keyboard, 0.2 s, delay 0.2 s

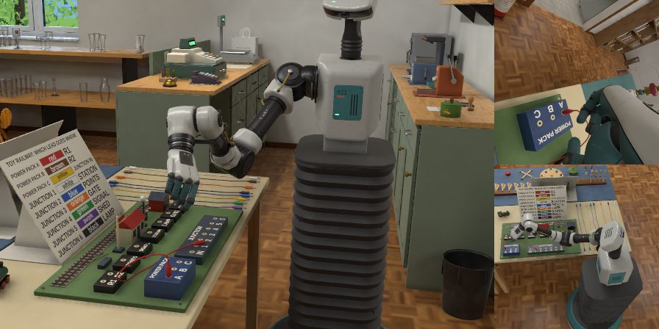R -155 475 1325, -29 95 -12, 42 1 -91, 11, tips 17 29 106, 17 66 108, 7 43 74, -10 40 66, -22 39 60. Base. Camera 1416, 1 26 96, 100 -2 0

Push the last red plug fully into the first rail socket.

> a7 f3 w16 i3 l7
